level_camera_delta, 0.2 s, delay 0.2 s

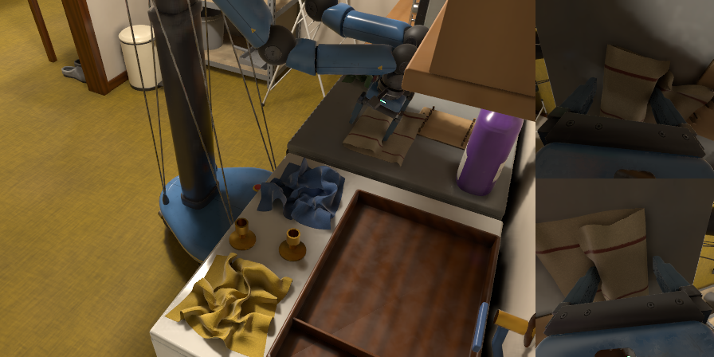R 289 729 1025, -22 97 11, -86 -24 45, 94. L 347 729 1135, -21 97 11, 86 24 -44, 94. Base. Camera 1610, 0 67 74, 100 0 0

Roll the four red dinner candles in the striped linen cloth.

R488501506 L487502506500500500500 B500500500
